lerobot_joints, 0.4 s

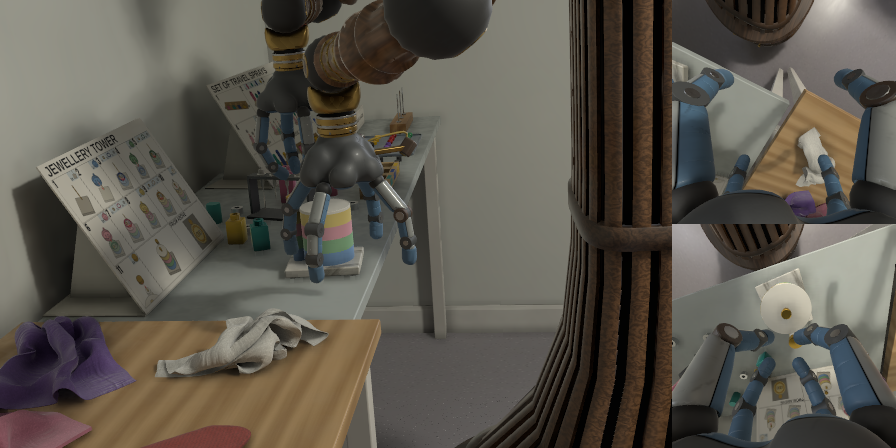R joints 28 72 -99 123 70 -93 70, 474 14 187, 0 0 -100, 90 43 0, 45, tips 0 -32 179, 33 0 178, 0 32 178, -33 0 179. L joints 80 79 -125 144 55 -80 50, 361 297 122, 0 0 -100, -94 35 0, 180, tips 0 100 179, 100 0 179, 0 -100 179, -100 0 179. Torso joints 415. Base. Camera 173 1620 566, 14 -95 -29, -99 -12 -9
{"right_j1.pos": 28.1, "right_j2.pos": 71.5, "right_j3.pos": -98.8, "right_j4.pos": 122.9, "right_j5.pos": 69.5, "right_j6.pos": -92.7, "right_j7.pos": 70.4, "right_grip.pos": 23, "right_thumb_x.pos": 0.0, "right_thumb_y.pos": -32.5, "right_thumb_z.pos": 178.7, "right_index_x.pos": 32.6, "right_index_y.pos": -0.1, "right_index_z.pos": 178.4, "right_middle_x.pos": 0.1, "right_middle_y.pos": 32.1, "right_middle_z.pos": 178.4, "right_ring_x.pos": -32.6, "right_ring_y.pos": 0.0, "right_ring_z.pos": 178.5, "left_j1.pos": 79.7, "left_j2.pos": 78.9, "left_j3.pos": -124.7, "left_j4.pos": 143.7, "left_j5.pos": 54.8, "left_j6.pos": -80.1, "left_j7.pos": 50.3, "left_grip.pos": 92, "left_thumb_x.pos": 0.0, "left_thumb_y.pos": 99.9, "left_thumb_z.pos": 178.8, "left_index_x.pos": 99.6, "left_index_y.pos": -0.2, "left_index_z.pos": 178.7, "left_middle_x.pos": 0.2, "left_middle_y.pos": -99.6, "left_middle_z.pos": 178.8, "left_ring_x.pos": -99.6, "left_ring_y.pos": 0.0, "left_ring_z.pos": 178.8, "t1.pos": 414.8, "forward.pos": 0.0, "left.pos": 0.0, "turn_left.pos": 0.0}

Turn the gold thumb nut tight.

{"right_j1.pos": 35.8, "right_j2.pos": 73.4, "right_j3.pos": -98.0, "right_j4.pos": 134.7, "right_j5.pos": 72.6, "right_j6.pos": -96.1, "right_j7.pos": 73.9, "right_grip.pos": 23, "right_thumb_x.pos": 0.0, "right_thumb_y.pos": -32.6, "right_thumb_z.pos": 178.7, "right_index_x.pos": 32.8, "right_index_y.pos": -0.3, "right_index_z.pos": 178.4, "right_middle_x.pos": 0.3, "right_middle_y.pos": 32.5, "right_middle_z.pos": 178.6, "right_ring_x.pos": -32.9, "right_ring_y.pos": 0.1, "right_ring_z.pos": 178.5, "left_j1.pos": 79.8, "left_j2.pos": 78.9, "left_j3.pos": -124.8, "left_j4.pos": 143.5, "left_j5.pos": 54.8, "left_j6.pos": -79.9, "left_j7.pos": 50.1, "left_grip.pos": 92, "left_thumb_x.pos": 0.0, "left_thumb_y.pos": 99.4, "left_thumb_z.pos": 178.6, "left_index_x.pos": 99.6, "left_index_y.pos": -0.2, "left_index_z.pos": 178.3, "left_middle_x.pos": 0.3, "left_middle_y.pos": -99.7, "left_middle_z.pos": 178.7, "left_ring_x.pos": -99.6, "left_ring_y.pos": 0.0, "left_ring_z.pos": 178.4, "t1.pos": 415.5, "forward.pos": 0.0, "left.pos": 0.0, "turn_left.pos": 0.0}
